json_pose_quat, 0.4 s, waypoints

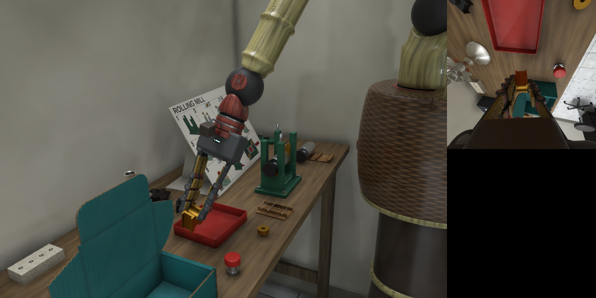R 416 581 119, 21 44 -87, -97 0 -24, 27. Camera -4 1128 490, 50 -80 -33, -85 -52 -5
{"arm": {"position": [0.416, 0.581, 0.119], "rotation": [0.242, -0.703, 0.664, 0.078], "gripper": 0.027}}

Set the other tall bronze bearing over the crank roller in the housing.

{"arm": {"position": [0.411, 0.506, 0.195], "rotation": [0.311, -0.544, 0.779, -0.026], "gripper": 0.014}}
